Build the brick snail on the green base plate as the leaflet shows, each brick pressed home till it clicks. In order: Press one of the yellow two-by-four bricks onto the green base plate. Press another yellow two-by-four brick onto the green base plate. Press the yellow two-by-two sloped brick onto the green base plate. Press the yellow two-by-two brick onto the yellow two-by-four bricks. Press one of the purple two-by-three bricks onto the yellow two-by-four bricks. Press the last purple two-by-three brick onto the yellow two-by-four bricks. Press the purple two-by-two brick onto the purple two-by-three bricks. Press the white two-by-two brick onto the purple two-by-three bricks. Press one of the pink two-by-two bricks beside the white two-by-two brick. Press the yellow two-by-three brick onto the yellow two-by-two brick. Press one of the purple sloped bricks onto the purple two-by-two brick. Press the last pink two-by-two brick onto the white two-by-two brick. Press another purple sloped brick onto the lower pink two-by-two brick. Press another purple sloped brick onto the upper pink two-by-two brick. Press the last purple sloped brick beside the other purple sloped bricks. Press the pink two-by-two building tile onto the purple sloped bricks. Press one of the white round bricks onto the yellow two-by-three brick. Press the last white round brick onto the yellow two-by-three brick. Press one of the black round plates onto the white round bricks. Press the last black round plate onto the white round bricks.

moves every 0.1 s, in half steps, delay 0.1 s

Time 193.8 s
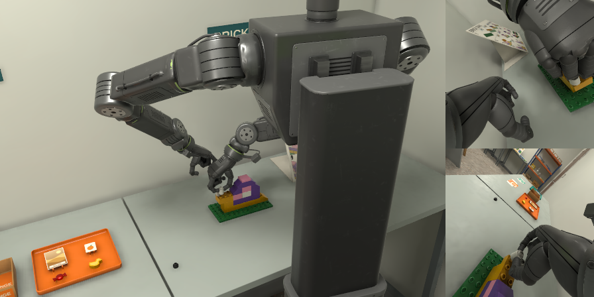C528 R493686529497600500409497459005t516525590i516549592m505538553r491536547l482535543e586624536 L479683555500600500418500443025t514486591i514434591m505463562r492466556l482467550e433590494

R499512504
R498508501
hold
R501502498
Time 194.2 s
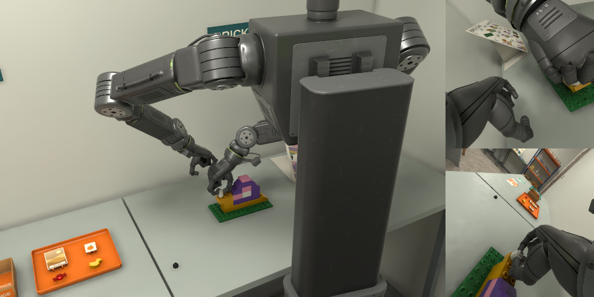C528 R492688529496600500409497459005t516525590i516549592m505538553r491536547l482535543e585624535 L479683555500600500418500443025t514486591i514434591m505463562r492466556l482467550e433590494

R504502499
R502502499
R501500498
R499500498
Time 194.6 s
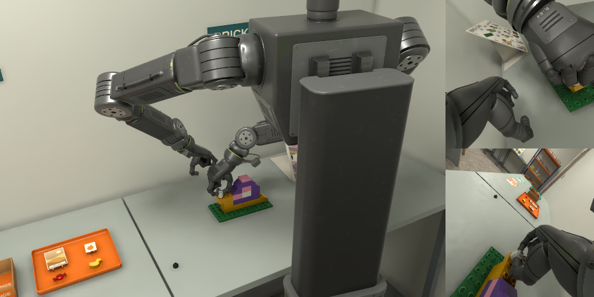C528 R492688529496600500409497459005t516525590i516549592m505538553r491536547l482535543e585624535 L479683555500600500418500443025t514486591i514434591m505463562r492466556l482467550e433590494

R499500498
R501500498t500507498i501490494
R504502501
R506506500
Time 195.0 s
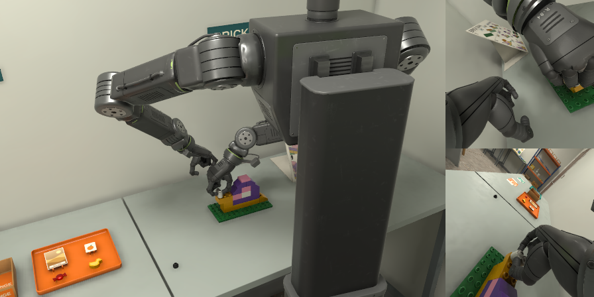C528 R492688529496600500409497459005t516525590i515548592m505538553r491536547l482535543e585624535 L479683555500600500418500443025t514486591i514434591m505463562r492466556l482467550e433591494

R506510500
R506512500
R504508499
hold
